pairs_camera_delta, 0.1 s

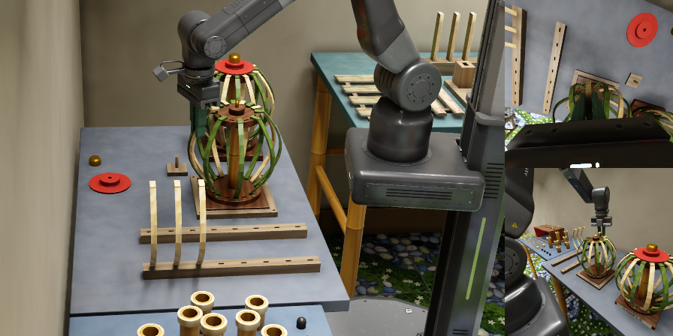R -119 -84 1842, -4 89 46, -53 -41 74, 10. Base. Camera 1742, 5 -88 -46

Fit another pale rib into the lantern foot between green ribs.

position x=+3 y=+0 z=+2 grip=-10 | base forward=+0 left=+0 turn_left=+0.0
